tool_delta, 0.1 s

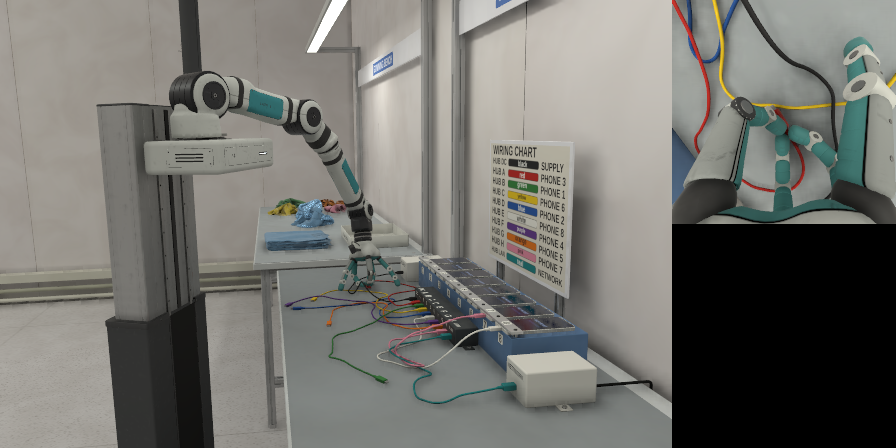R 91 504 1821, 6 95 -32, -19 33 93, 8, tips 0 -10 130, 95 -31 142, 9 9 132, -9 9 132, -93 -30 143. Base. Camera 1366, 0 16 99, 100 3 0

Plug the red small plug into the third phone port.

R506489473502499497492t500501500i499500500m497499498r503499499l499500500 B500500500
